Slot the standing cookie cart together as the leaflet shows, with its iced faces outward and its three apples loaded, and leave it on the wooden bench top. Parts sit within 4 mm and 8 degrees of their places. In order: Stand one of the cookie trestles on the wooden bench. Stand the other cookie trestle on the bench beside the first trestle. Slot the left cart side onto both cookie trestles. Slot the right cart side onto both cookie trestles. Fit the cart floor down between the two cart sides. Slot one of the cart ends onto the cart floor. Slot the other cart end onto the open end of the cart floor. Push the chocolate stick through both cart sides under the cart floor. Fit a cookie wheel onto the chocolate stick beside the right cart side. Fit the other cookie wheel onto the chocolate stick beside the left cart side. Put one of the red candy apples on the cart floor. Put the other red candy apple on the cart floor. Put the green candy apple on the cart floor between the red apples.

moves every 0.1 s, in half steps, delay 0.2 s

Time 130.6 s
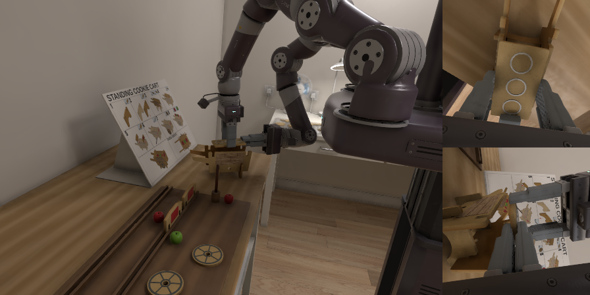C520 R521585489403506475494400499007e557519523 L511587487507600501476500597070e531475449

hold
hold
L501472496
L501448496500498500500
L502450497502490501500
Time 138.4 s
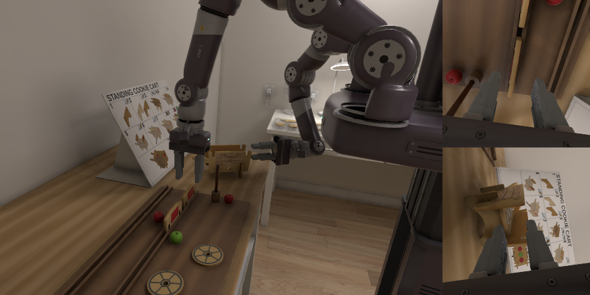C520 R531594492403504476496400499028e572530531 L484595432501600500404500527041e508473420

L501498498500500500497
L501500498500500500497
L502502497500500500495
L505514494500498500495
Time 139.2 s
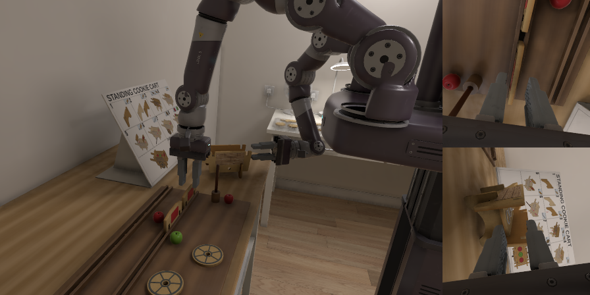C520 R531594492403504476496400499028e572530531 L484601431500600499403500525025e506477420

L501526498502500501494
L502516497
L501504498
hold
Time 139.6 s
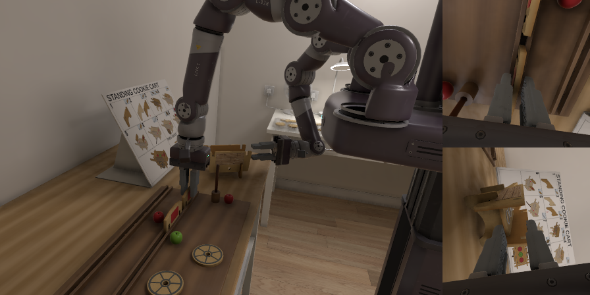C520 R531594492403504476496400499028e572530531 L484606431500600500403500524016e504482421

L503498500500500500495
L501498498
L501498498500500500497
hold
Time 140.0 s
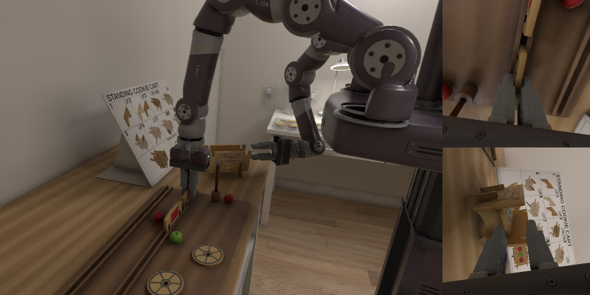C520 R531594492403504476496400499028e572530531 L484606431500600500403500524011e504482421

L501498498500500500497
hold
hold
hold
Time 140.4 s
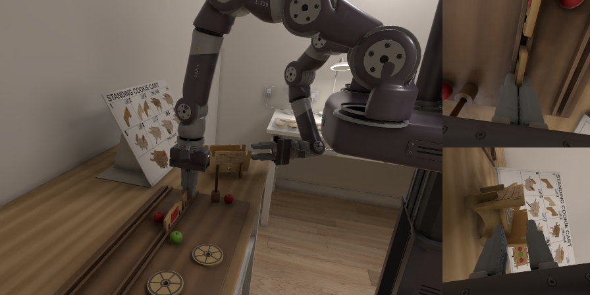C520 R531594492403504476496400499028e572530531 L484606431500600500403501524006e504482421

R501480516501504498500 L503476502502500501504
R500464534501508498500 L507454507502496501500
R500458554503512502500 L517436524499490502500
R500458569506516505500 L527428541499486502500
R500462579511516508500 L535426554502486501500
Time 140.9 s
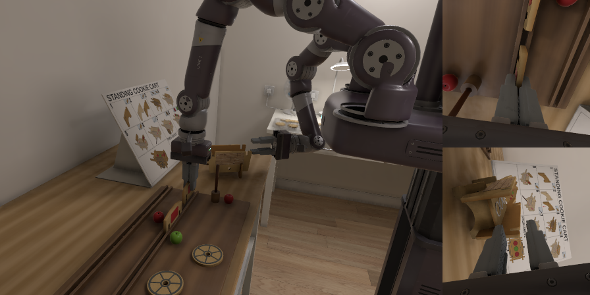C520 R531587501402505483496400498028e575524535 L486596435499600500402499520006e508475422

R500472576514516508500 L539432562504486501500
R499484566513512507500 L541442569503486500500
R501494547511508505500 L545450571503486500500
R500498524 L548458577503488500500
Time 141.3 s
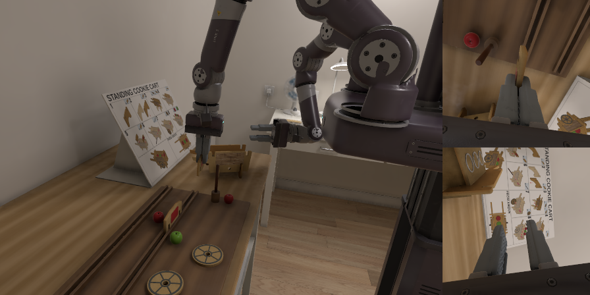C520 R531583515400501492499401490028e581517540 L493584447498600501401498510006e519463427

R501498506 L552468579503488500500
R501498498500502500500 L553476580503488500500
L556484580504488498500
L557492582504486498500
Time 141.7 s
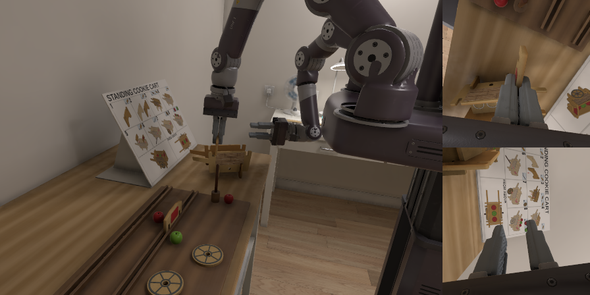C520 R530583519400500494501401487028e582517541 L504577464497600502400497501006e530459435

L559500579502484497500
L562510579500480497500
L561520573500476497500
L551524556498476496500
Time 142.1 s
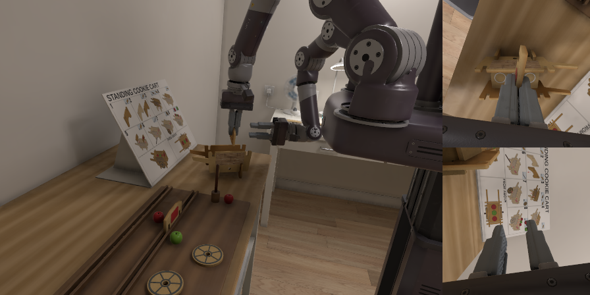C520 R530583519400500495500401487028e582517541 L518577483498600501401498487006e538462445

L536522536498480496500
L520512517
hold
hold
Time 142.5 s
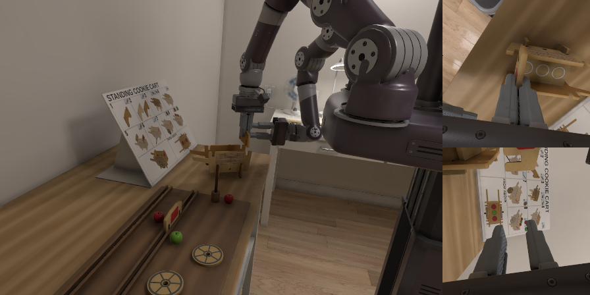C520 R530583519400500495500401487028e582517541 L524581490499600499403499475006e543468451

hold
L501510498501500498500
L501520498
L501522498501500498500
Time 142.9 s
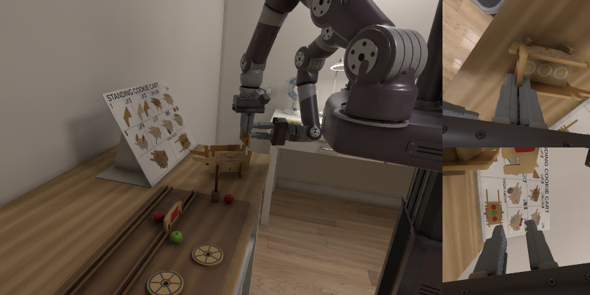C520 R530583519400500494501401487028e582517541 L524582490500600500403500476006e542469451

L501518498
L501518498
L501518498
L502518497
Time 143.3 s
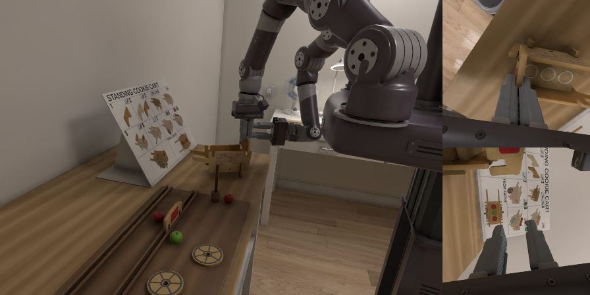C520 R530583519400500494500401487028e582517541 L524587491501600500403501476006e541472453

L501520496
L501518496
L501516496
L501512496
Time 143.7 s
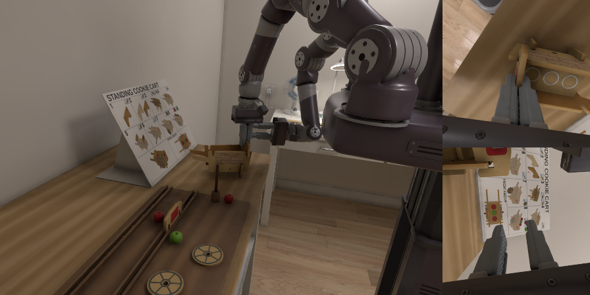C520 R530583519400500494500401487028e582517541 L524591491501600500403501476006e541475454

L501510496
L501510496
L501510496
L501508498
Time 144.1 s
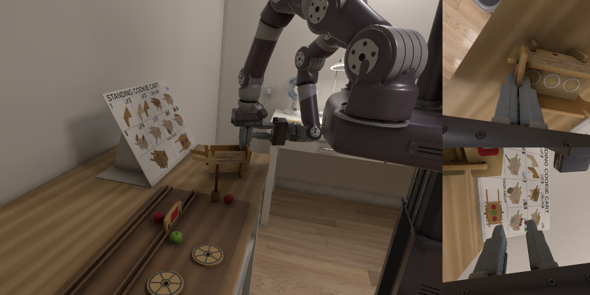C520 R531583519400500494501401487028e582517541 L524593491501600501403501476006e540477455

L501506498
L501506496
L501506496
L501508498
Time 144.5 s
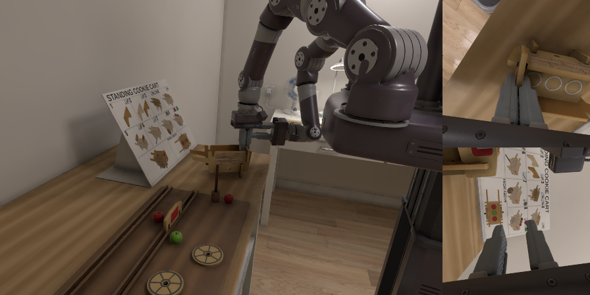C520 R530583519400500494501401487028e582517541 L524594491501600501403501476006e540478455

L501506498
hold
L500504497
hold
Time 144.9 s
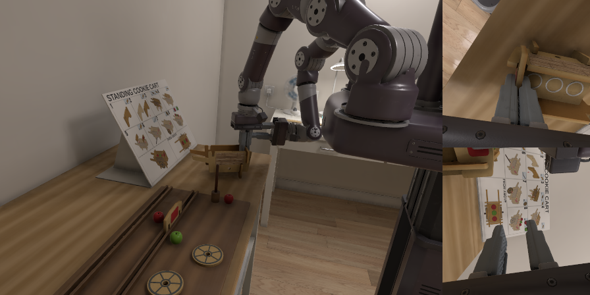C520 R531583519400500494501401487028e582517541 L524595491501600500403501476006e540479455

hold
L501502496500500500520
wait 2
L501498498
hold
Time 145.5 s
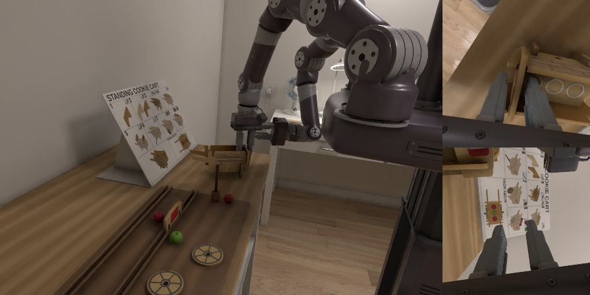C520 R530583519400500494500401487028e582517541 L524596490501600500403501476026e540479456

hold
hold
hold
L500474497
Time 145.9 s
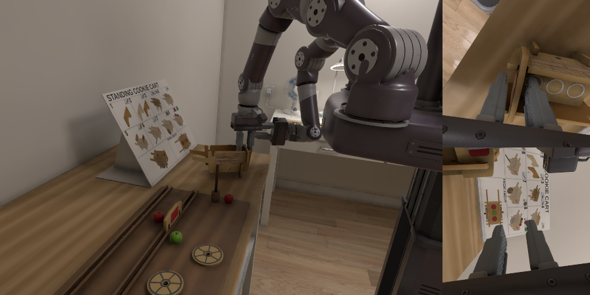C520 R530583519400500494501401487028e582517541 L524596490501600500403501476026e540479456

L497448490500502500500
L485436472502510501500
L472438453502518501500
L462444433502522501500
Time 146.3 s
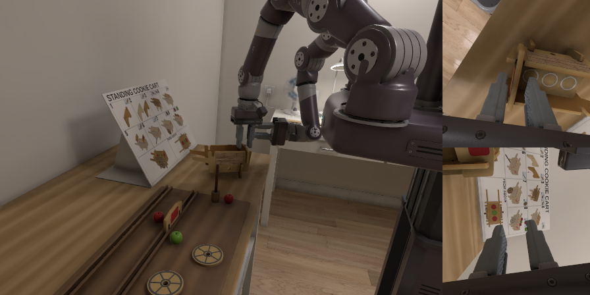C520 R530583519400500494501401487028e582517541 L523587488500600501402500479026e540471452

L455452419500522503503
L453464412499520502500
L454474410497516500500
L454482406497512500500
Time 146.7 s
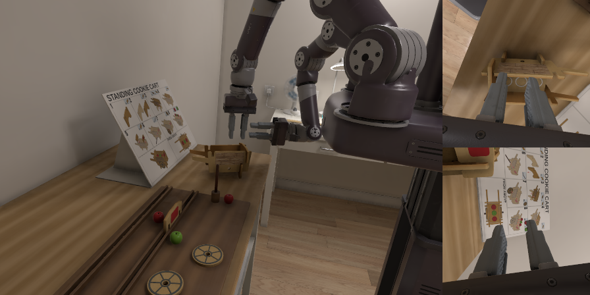C520 R530583519400500494501401487028e582517541 L512576471500600502400500496029e535460440

L454490403496510499500
L454498403497510498500
L452504402498508499503
L452510402497506500500
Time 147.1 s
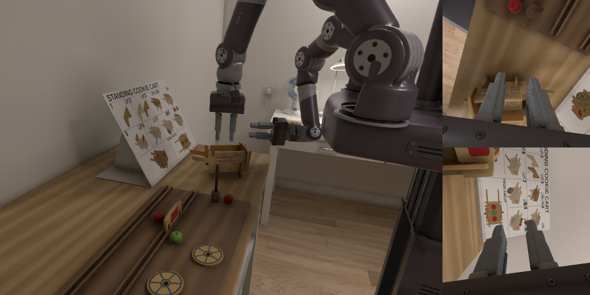C520 R530583519400500494501401487028e582517541 L503574453501600501400501503029e528456429

L453516405497506500500
L454524406498506499500
L453530407498508499500
L454536410499510502500
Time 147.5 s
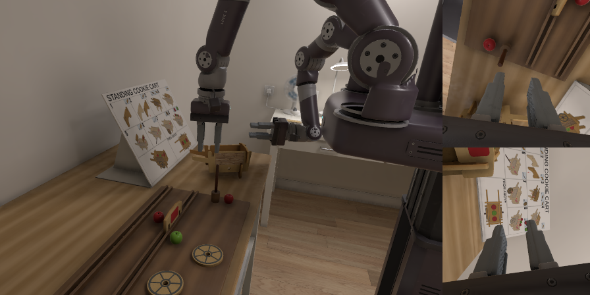C520 R530583519400500494501401487028e582517541 L493578433502600501400502508032e519457417

L453542412499510502500
L455550416499512502500
L457554422498516503500
L464552437499516504500
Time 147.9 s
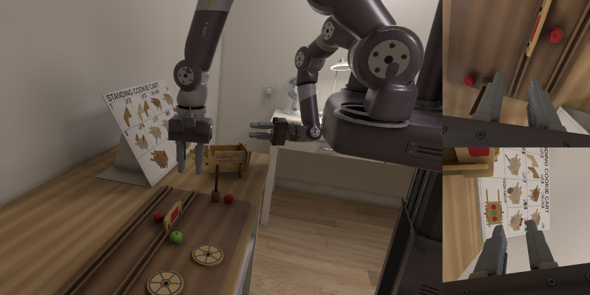C520 R530583519400500494500401487028e582517541 L483587415502600501401502516032e509465407

L472542453500514503500
L487524473499508502500
hold
L501500498
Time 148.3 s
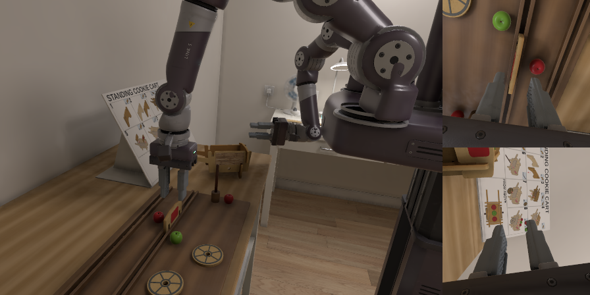C520 R530583519400500494500401487028e582517541 L477596405501600501403501525032e503473400

hold
hold
hold
L504516495499500502495
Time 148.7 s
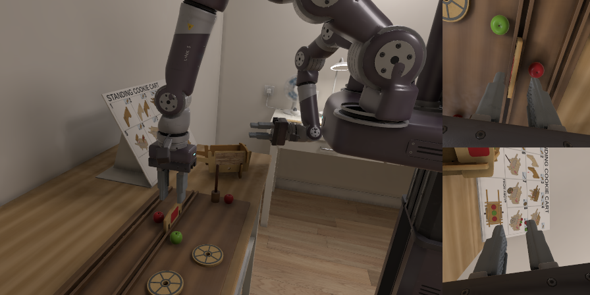C520 R530583519400500494500401487028e582517541 L477596405501600500403501525032e503473400

L505534494
L505536494500498500495
L502528497
L501524498500500503494
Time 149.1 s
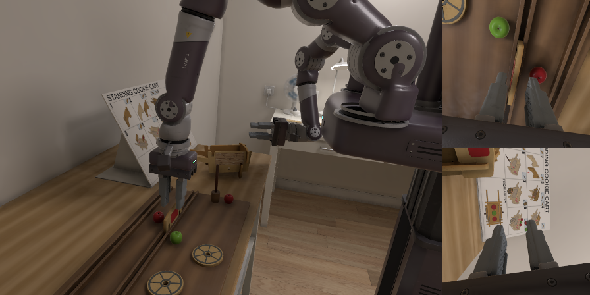C520 R530583519400500494500401487028e582517541 L477602404501600500403501525022e501478400

L503524500
L501514498
hold
hold
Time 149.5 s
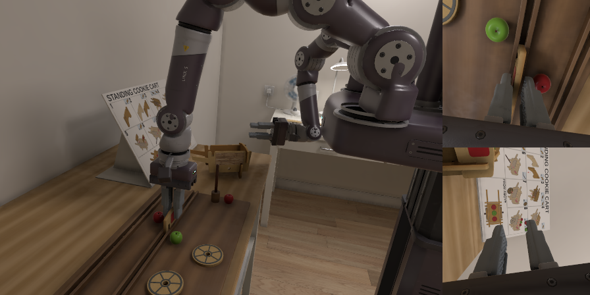C520 R530583519400500494500401487028e582517541 L477606404499600500403500525016e499482400

L501498498500500500495
hold
L503498500500500500497
hold
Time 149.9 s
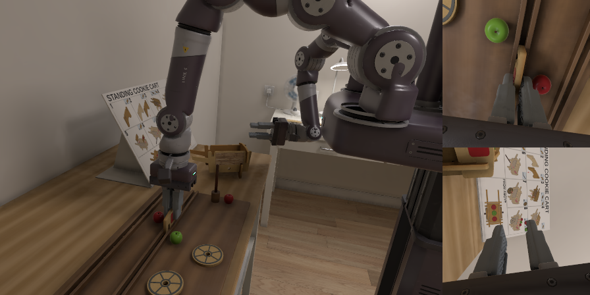C520 R530583519400500494500401487028e582517541 L477606404500600500403500525007e499482400

L501498498500500500497
hold
hold
L501500498500500500504
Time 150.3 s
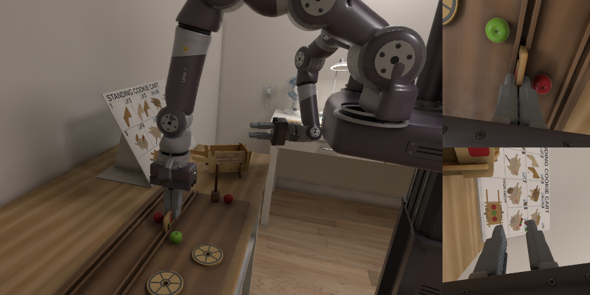C520 R530583519400500494500401487028e582517541 L477606404500600500403500525006e499482400

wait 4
L502480501500496500500
L504462505500490500500
L505458511502480501500
L506464516502470501500
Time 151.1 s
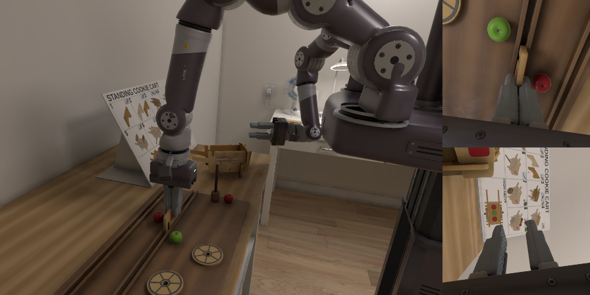C520 R530583519400500494500401487028e582517541 L477603405500600500402500521006e500478401

L504468518500464500500
L506468519501462498500
L506470522501464498500
L506472522500462500500
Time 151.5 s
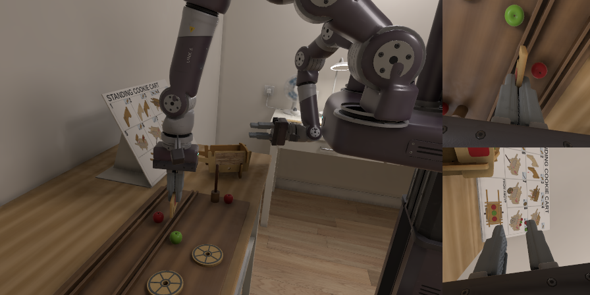C520 R530583519400500494500401487028e582517541 L478595409499600500400499496006e504472403

L506472522502462501500
L505472523502464501500
L506474526502464501500
L507476527500462500500
